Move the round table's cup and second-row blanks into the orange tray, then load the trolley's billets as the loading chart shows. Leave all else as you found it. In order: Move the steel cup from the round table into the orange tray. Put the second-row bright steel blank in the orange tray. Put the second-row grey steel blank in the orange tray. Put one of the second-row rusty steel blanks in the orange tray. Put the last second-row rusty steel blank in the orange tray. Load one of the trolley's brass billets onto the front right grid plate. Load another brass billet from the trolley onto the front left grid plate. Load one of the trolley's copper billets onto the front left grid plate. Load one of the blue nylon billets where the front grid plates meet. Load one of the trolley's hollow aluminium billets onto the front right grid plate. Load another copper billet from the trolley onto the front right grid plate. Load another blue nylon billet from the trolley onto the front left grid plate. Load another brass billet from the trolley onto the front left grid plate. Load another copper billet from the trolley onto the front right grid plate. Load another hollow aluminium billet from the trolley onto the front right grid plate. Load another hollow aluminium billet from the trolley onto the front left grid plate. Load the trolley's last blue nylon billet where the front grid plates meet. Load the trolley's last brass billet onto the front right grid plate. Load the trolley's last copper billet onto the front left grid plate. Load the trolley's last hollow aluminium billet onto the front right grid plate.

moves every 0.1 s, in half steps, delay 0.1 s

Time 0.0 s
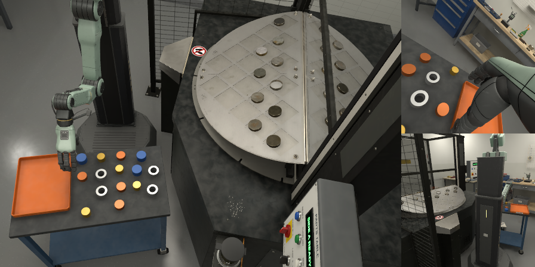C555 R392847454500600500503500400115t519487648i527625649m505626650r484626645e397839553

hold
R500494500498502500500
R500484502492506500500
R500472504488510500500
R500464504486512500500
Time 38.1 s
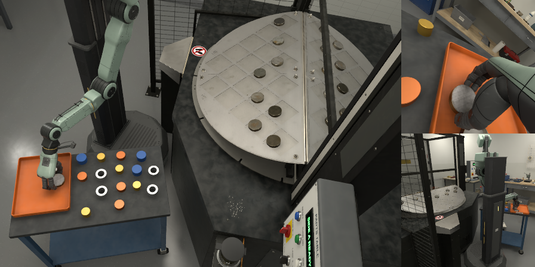C555 R363890445501600503476503403064t519514649i531598650m508596650r486551568e414831545

R503454500t500494500i500506500m500506500r500499503
R513426504500498500500t500492500i500510500m500509500r500499506
R529410513500494500500t500492500i500511500m500510500r501499506
R560428531499488499500t501492500i500510500m500510500r501499507
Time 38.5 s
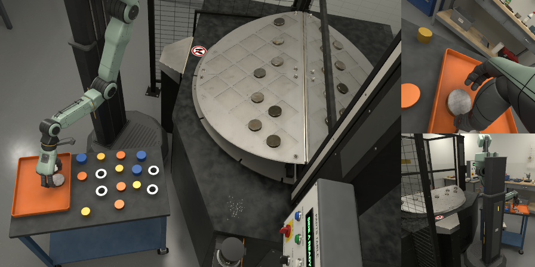C555 R365878446500600502478502403078t519508648i531606650m508603650r486550572e415832546

R591458548497482497500i500505500m500506500r500499506
R605476557499478496500i500501500r500498505
R611478557499476496500t500499500i500498500
R609478555499476496500
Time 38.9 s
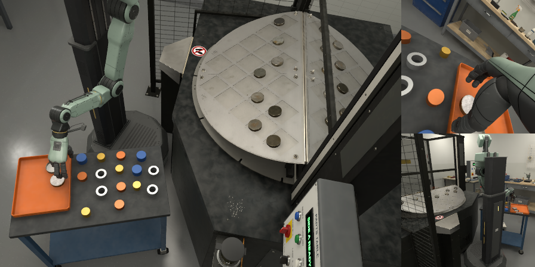C555 R384868456501600500491500400091t520501648i531612650m508611650r486549579e426838558

R609478553499476496500
R612480547499478496500
R617480540499478496500
R618480530499476496500
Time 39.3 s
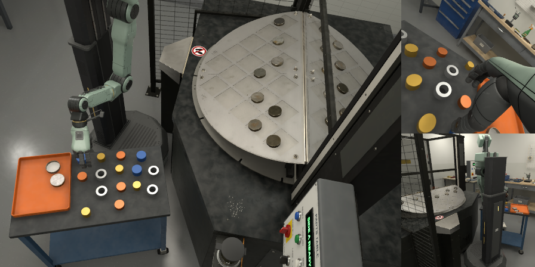C555 R409863467502600497508497400091t520501648i531611650m508611650r487548580e435842570

R620478520499478496500
R621478513499478496500
R623480509499478496500
R623480503497478497500
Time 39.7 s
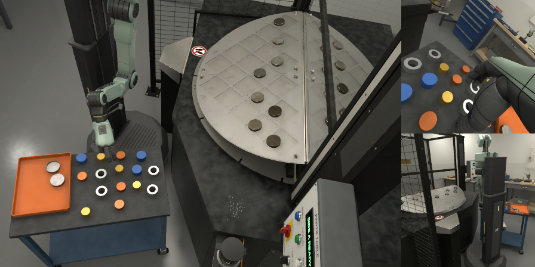C555 R435858471504600496524495403091t520501648i531611650m508611650r487548580e439843575

R623480503497478497500
R621480510499480496500
R621478519497480494500
R620478529497480494500
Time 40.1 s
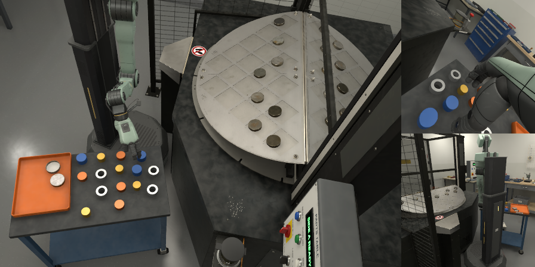C555 R462853472505600495539493408091t520501648i531611650m508611650r487548580e442843575

R615478539497480497500
R611478551497480497500
R607478561499482496500
R604478567499482496500
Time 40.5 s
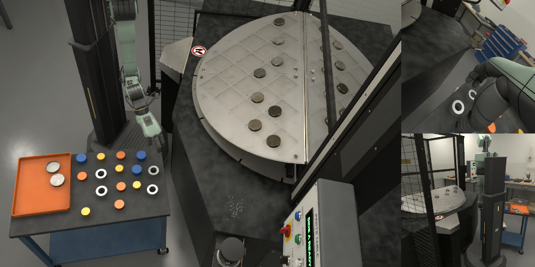C555 R487848482507600494551491415091t520501648i531611650m508611650r487548580e444843577

R601476569499482496500
R599476571499484496500
R599478571499484496500
R601478572500482497500
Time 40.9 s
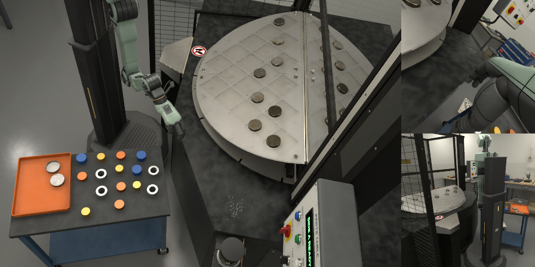C555 R509843497510599493561488422091t520501648i531611650m508611650r487548580e445843579

R599478574500482497500
R596478576499482496500
R591478582499482496500
R586480589497480497500
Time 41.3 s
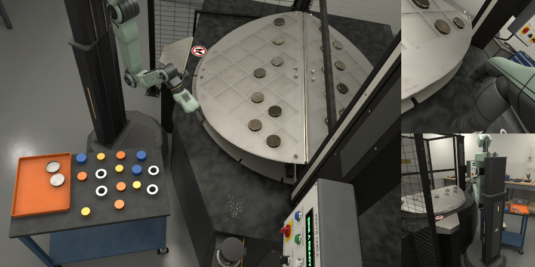C555 R530838514512599492571486430091t520501648i531611650m508611650r487548580e451843577

R582482593497478497500
R576484596500476497500
R571484599500476497500
R568486601499476496500
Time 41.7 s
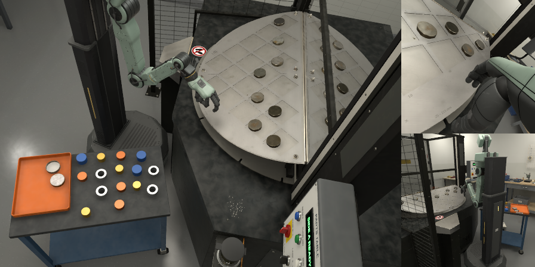C555 R549834537514599492582484445091t520501648i531611650m508611650r487548580e457842578

R568486604497476497500
R572486600497476497500
R578486595500474497500
R585482588500476497500
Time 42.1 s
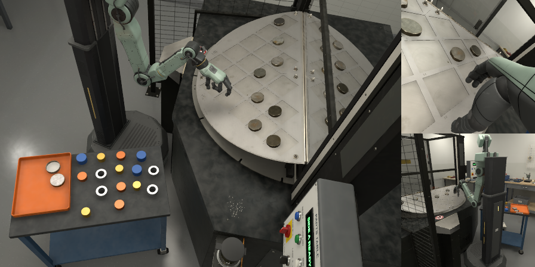C555 R563831556517598492589481459091t520501648i531611650m508611650r487548580e466840581

R592480581497476497500
R596480574497476497500
R602478568499478496500
R605478562499478496500
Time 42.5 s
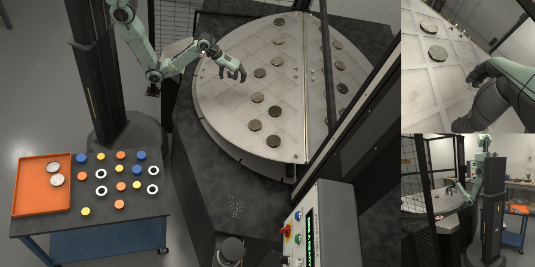C555 R586826576519598493595480477091t520501648i531611650m508611650r487548580e483835584

R605478560499478496500
R602478560499478496500
R597478557499480496500
R578482546499484496500
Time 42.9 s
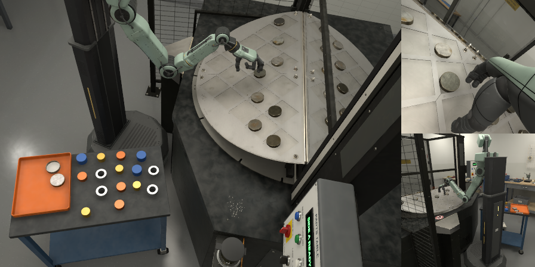C555 R606822587521598494597478491091t520501648i531611650m508611650r487548580e499825587

R555488531500488497500
R528494515
R508498503500498497500
hold
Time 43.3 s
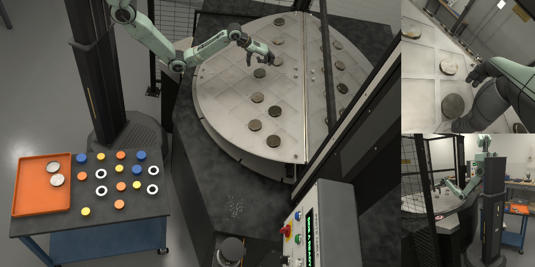C555 R616820593522597495597478498091t520501648i531611650m508611650r487548580e505821588

hold
hold
hold
R500500497
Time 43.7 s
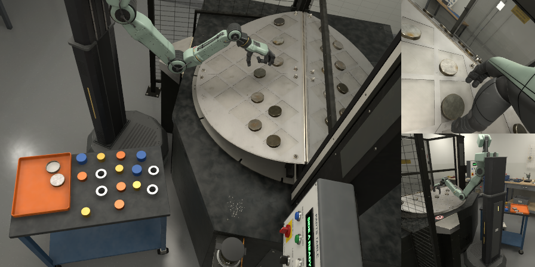C555 R616820593523597495597477498091t520501648i531611650m508611650r487548580e504822588

hold
R501500499
hold
R500500500
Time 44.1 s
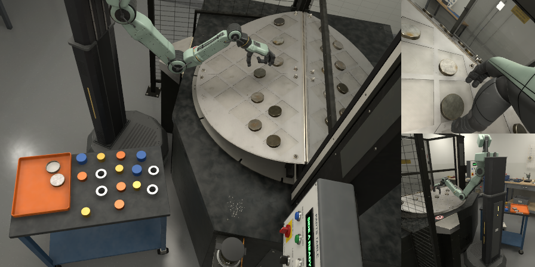C555 R617820593523597495597477498091t520501648i531611650m508611650r487548580e504821588

hold
R500510500t500505500i500497500m500497500
R506526500t500506500i500496500m500495500
R508540500500498500500t500506500i500496500
R510544499t500506500i500495500m500495500
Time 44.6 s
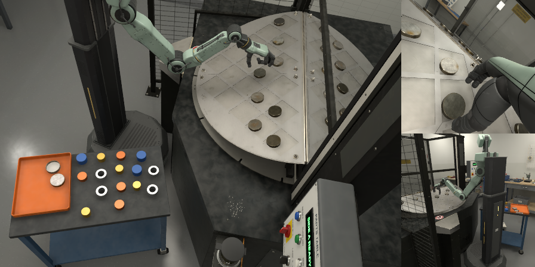C555 R617824593523597495597477499083t520505648i531608650m508607650r487548580e503823588

R509544497t500505500i500495500m500495500
R509540497t500505500i500495500m500495500
R507532499t500505500i500495500m500495500
R506522500t500505500i500495500m500495500
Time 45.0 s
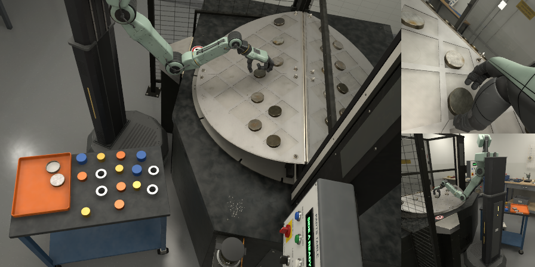C555 R619833592523597495597477499071t520511648i531602650m508602650r487548580e501824587

R503512500t500504500i500495500m500495500
Rt500504500i500495500m500495500
Rt499500500i500499500m501500500
Rt500504500i500499500m500499500r500500499
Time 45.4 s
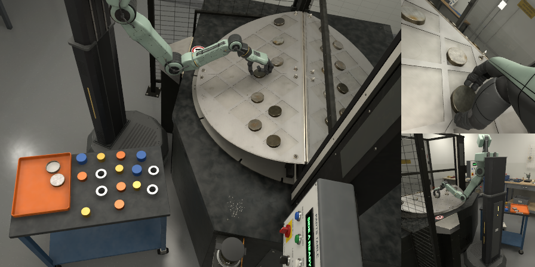C555 R620835592523597495597477499064t520514649i531597650m508598650r487548580e500825587

Rt500506500i499498500m500498499r500500496
Rt500507500i499497500m500496499
Rr500500496
Ri500496500r500500497
R504498499r500500497
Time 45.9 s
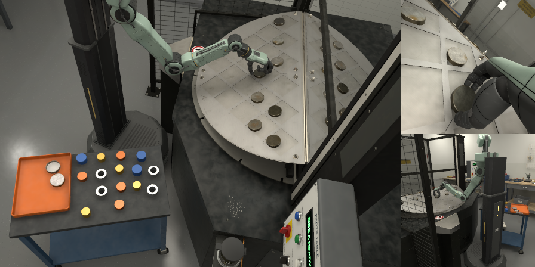C555 R620835592523597495597477499063t520516649i531597650m508597650r487548574e500825587

R513496496r500501497
R518494496
R518496496i500498500r500501498
R516504496
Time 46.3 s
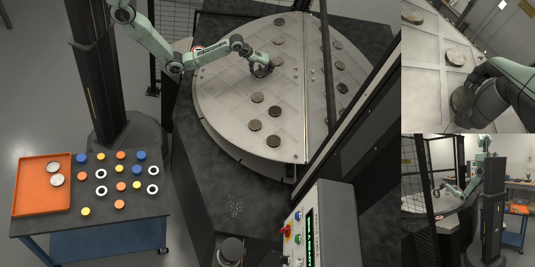C555 R622834592523597495597477499063t520515649i531596650m508596650r487549572e503823587

R511516497r500501498
R507520499
hold
hold
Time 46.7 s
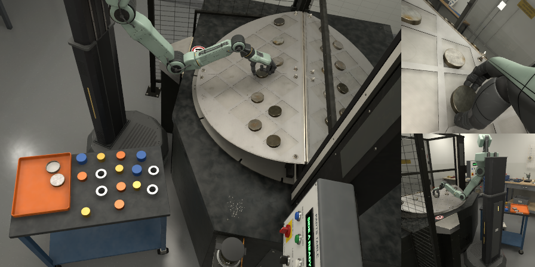C555 R624835592524597496597476499063t519514649i531595650m508596649r487550570e503822587

R503510500t502518498i499495499m500495499r500500501
R501504499t503531495i499489499m499489498
Rt504541490i498483497m499483496r500501500
Ri498482497r500501498
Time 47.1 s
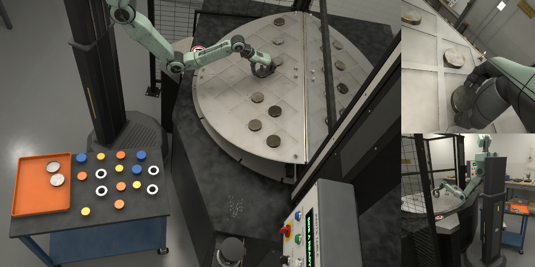C555 R624835592524597496597476499060t520516649i531595650m508596649r487550570e503823587

Rt503541490i498481497m500481496
Rt503540490
Rr500501499
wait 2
R496482501
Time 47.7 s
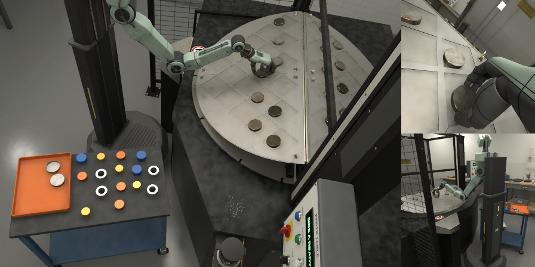C555 R624835592524597495597476499060t520517649i531595650m507595649r486552568e503822587

R486462500
R462444490500506500500
R430444476501510501500
R409468463503516503500
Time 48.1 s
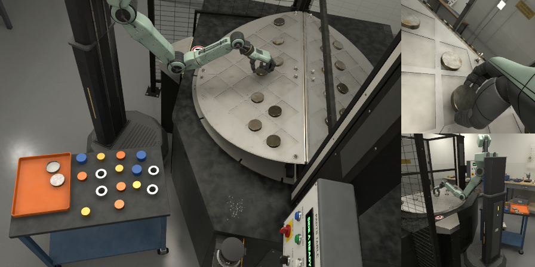C555 R616826589523597495597477495060t520517649i531596650m508596650r486552568e501824586

R399496453503520503500
R396512450503520503500
R396514450503520503500
R395512449503520503500
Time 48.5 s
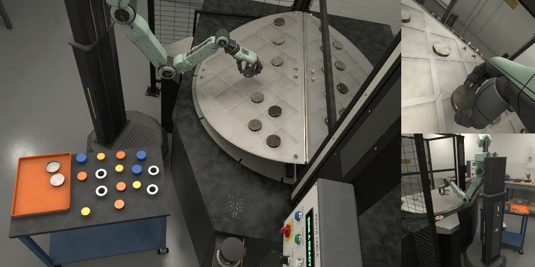C555 R596827580522597494596477482059t520517649i531596650m508596650r486552568e485833584

R393512447503522503500
R399512442501522504500
R403512435501522504500
R409512426503522503500
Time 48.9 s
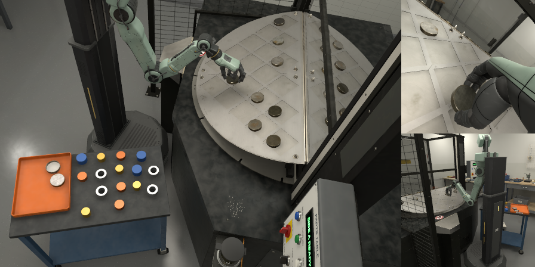C555 R574829568520598493592479467059t520517649i531596650m508596650r486552568e469839582

R416512419504524504500
R422510411504524504500t502540490i498480497
R431508406503524503500
R438508401501524504500
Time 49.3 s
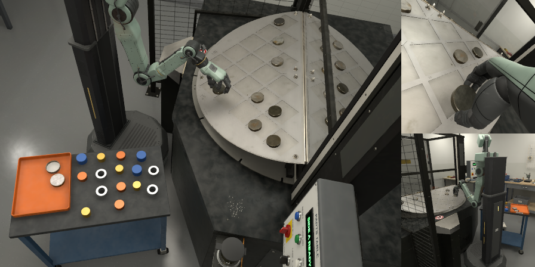C555 R556832550517598493585482450059t520517649i531596650m508596650r486552568e457842580

R441508399501524504500
R439508400501524501500
R434510403501524501500
R426512410500522503500
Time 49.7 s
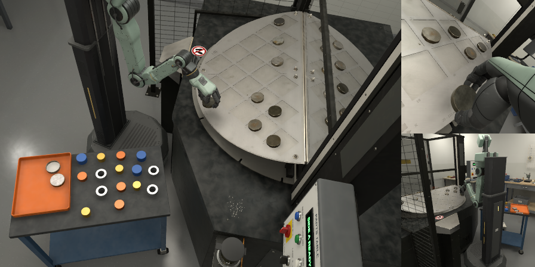C555 R541835525515599493574485434059t520517649i531596650m508596650r486552568e453842578

R421514415500520503500
R415516421501520501500
R411516428501518501500
R405518436500516503500
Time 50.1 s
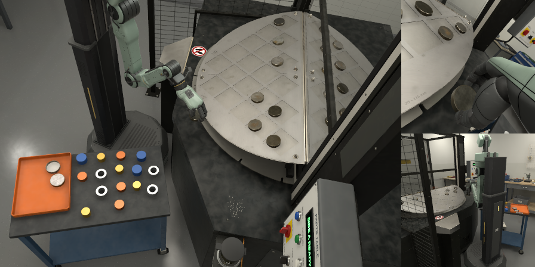C555 R525839509513599493565486425059t520517649i531596650m508596650r486552568e447843579

R401518440500514503500
R399518442500514503500
R400520443500516503500
R400520443501514501500
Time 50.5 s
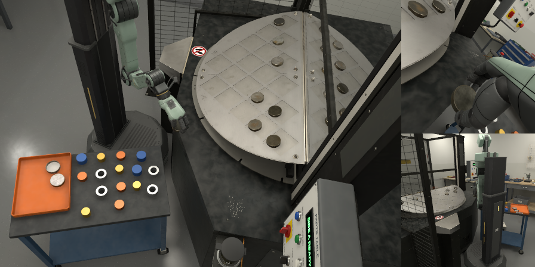C555 R503843496511599493556488418059t520517649i531596650m508596650r486552568e443843582

R400520443501514501500
R400520443500514503500
R400520443501514504500
R399520445501516504500
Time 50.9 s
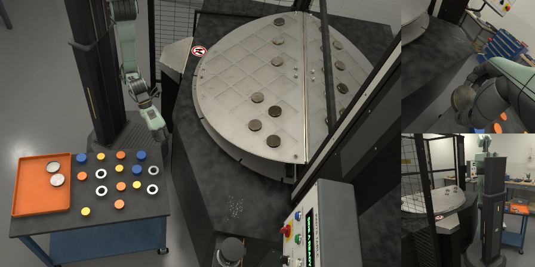C555 R481848484510599494548489413059t520517649i531596650m508596650r486552568e442843580

R399520448500516503500
R396518456501516501500
R392518466503516503500
R387518478501518504500
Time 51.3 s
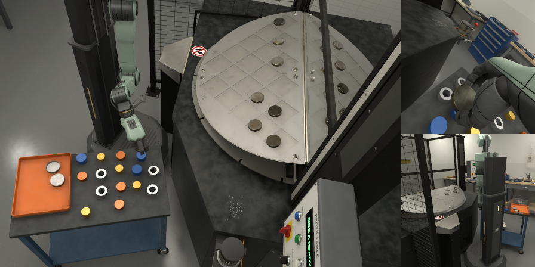C555 R458853473509599494537491408059t520517649i531596650m508596650r486552568e441843576

R387518490501520504500
R387518501503520503500
R385516511503520503500
R387516518503520503500
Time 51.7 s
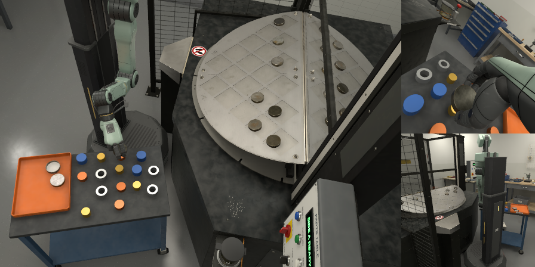C555 R433858471507600495524493403059t520517649i531596650m508596650r486552568e438843575

R388516519504522504500
R387516518504522504500
R387516515503520503500
R387516507503520503500
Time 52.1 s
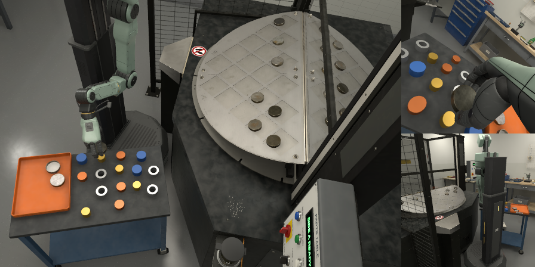C555 R407862475506600496508496400059t520517649i531596650m508596650r486552568e435842574

R387516498504522504500
R387516487504522504500
R387516476504522504500
R389516466504522504500
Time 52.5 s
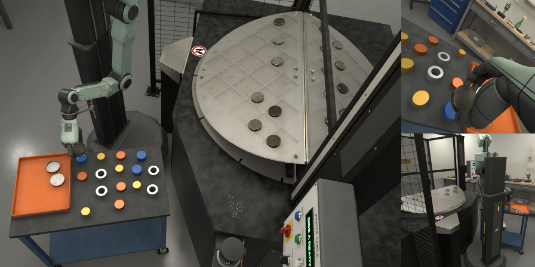C555 R382866474504600498492499400059t520517649i531596650m508596650r486552568e426840567

R393516459501522504500
R395514455501522504500
R395514455503522503500
R396514453501522504500
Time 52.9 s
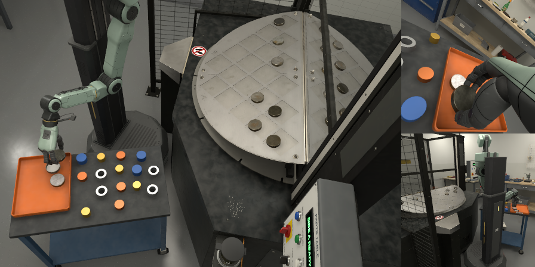C555 R358871465503600501476501403059t520517649i531596650m508596650r486552568e414835555

R399518453501522504500
R412530458501520504500
R427544465501516504500
R458552480
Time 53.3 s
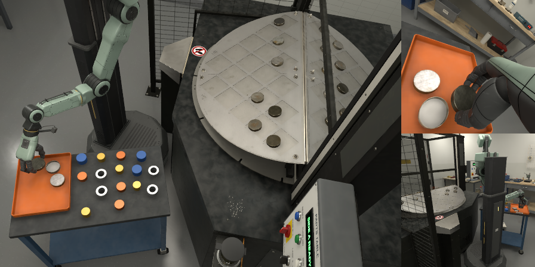C555 R337878456503600503461504408059t520517649i531596650m508596650r486552568e402826545

R486552491
R501542499
R503528500
R503514500
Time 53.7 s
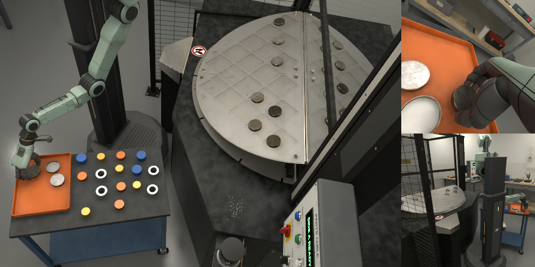C555 R334888455502600503459503409059t520517649i531596650m508596650r486552568e401825544

R503504500499502501500
R501496499
hold
hold
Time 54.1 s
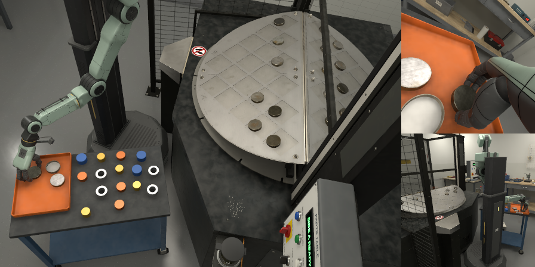C555 R334890454501600502459502409059t520517649i531596650m508596650r486552568e401826544

hold
hold
R499494501
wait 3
R501502501t501523497i499489499m500489498
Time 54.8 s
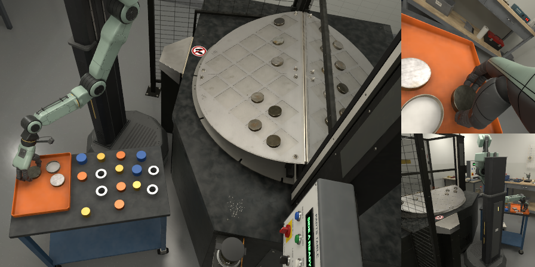C555 R333890455501600502459502409059t520517649i531596650m508596650r486552568e401826544

Rt500502500i500499500m500499500
R501500501t500499500i500501500m500501500
hold
Rt500501500i500501500m500501500
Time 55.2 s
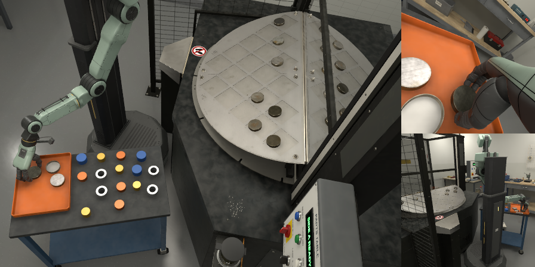C555 R334890455501600502459502409064t520514649i531597650m507598650r486552568e401826544

R500496500t500500499i500501500m500501500
R500478500t500497500i500504500m500504500
R503452500t500492500i499508500m500508500r500498505
R514424503500496500500t500490500i499510500m500510500r500497508
R531410509500492500500t500490500i500510500m501510500r500497508
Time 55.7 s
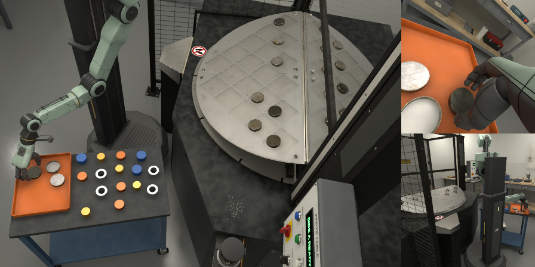C555 R334883455501600502459502409075t520510649i531603650m508603650r487551570e402827545

R565430521500488497500i500507500m501507500r500499506
R598460533499482496500i500503500r500499504
R615476539497478497500m500500499r500500503
R617478540499478496500i500499500m500499500
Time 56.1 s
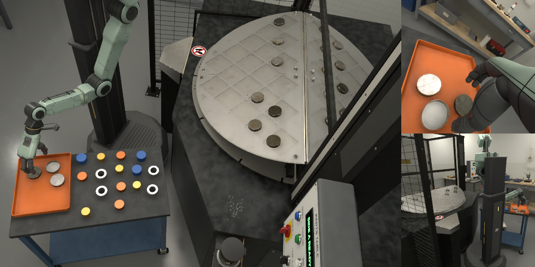C555 R350869460501600500469500405091t519501649i531612650m508612650r487548578e413834553

R618480539499478496500
R620480537499478496500
R621480530499476496500
R623478523499476496500
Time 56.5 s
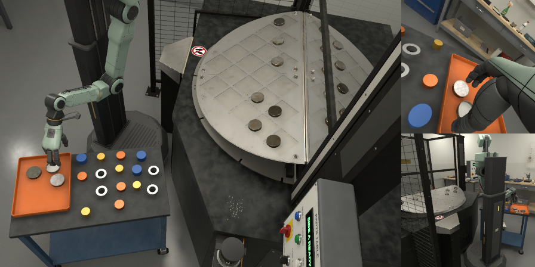C555 R376864468502600498485498401090t520501649i531611650m508611650r487549579e426840564

R624478516499476496500
R624478508499476496500
R624478499497476494500
R623478492497476494500
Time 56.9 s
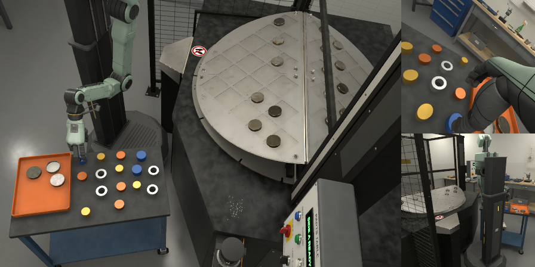C555 R403859471503600497502496400090t520501649i531611650m508611650r487549579e434842570

R625478491499476496500
R625478491499476496500
R626478495497478494500
R626478503496478496500
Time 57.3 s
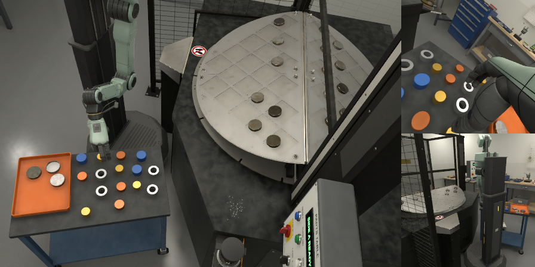C555 R430854469506600496520495402090t520501649i531611650m508611650r487549579e438842571

R624480513496478496500
R624480522497480494500
R621482530499480496500
R621482536497480497500
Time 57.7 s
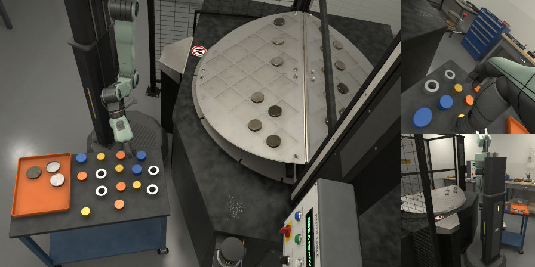C555 R458849472508600494534492406090t520501649i531611650m508611650r487549579e441843574

R618482539496482496500
R618482541499482496500
R620482543499480496500
R620482543499480496500
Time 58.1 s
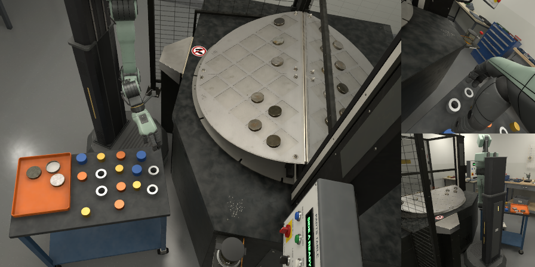C555 R483845481510599494546490412090t520501649i531611650m508611650r487549579e444843576

R617482546499482496500
R614482551499480496500
R611480560497478494500
R608478565496478496500
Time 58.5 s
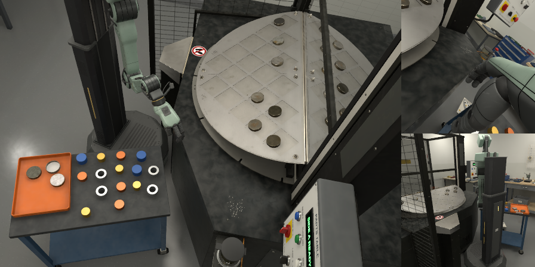C555 R509841492512599493559488420090t520501649i531611650m508611650r487549579e448843575

R604478572497478497500
R598478578499476496500
R595476581499476496500
R593476582499476496500
